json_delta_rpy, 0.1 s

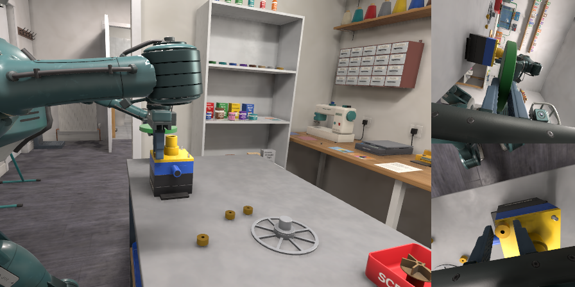R 412 -26 126, 0 0 -100, 13 99 0, 35. L 504 303 141, -15 -99 1, 1 0 100, 16. Base. Camera 203 -714 323, 48 85 -22, 88 -48 6

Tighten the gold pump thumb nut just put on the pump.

{"right": {"rotation": {"roll": 0.0, "pitch": -0.1, "yaw": 9.1}}, "left": {"grip": 0.12}}
